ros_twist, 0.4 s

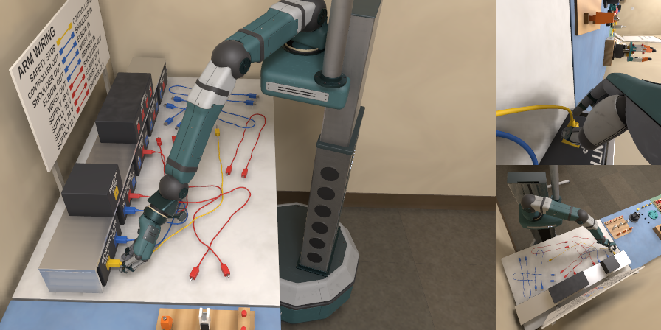R 332 700 837, 66 29 -70, -41 91 0, 13, tips 15 28 124, 15 68 126, 6 44 69. Base. Camera -199 1273 1814, 24 -71 -66, -94 -33 1

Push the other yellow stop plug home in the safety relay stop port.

twist: {linear: {x: -0.011, y: -0.007, z: 0.009}, angular: {x: 0.00, y: 0.00, z: 0.00}}
gripper: {position: 0.018}
thumb: {thumb_x: 0.001, thumb_y: 0.007, thumb_z: 0.000}
index: {index_x: 0.001, index_y: -0.006, index_z: 0.000}
middle: {middle_x: 0.000, middle_y: 0.001, middle_z: 0.004}
cmd_vel: {linear: {x: 0.000, y: 0.000}, angular: {z: 0.002}}
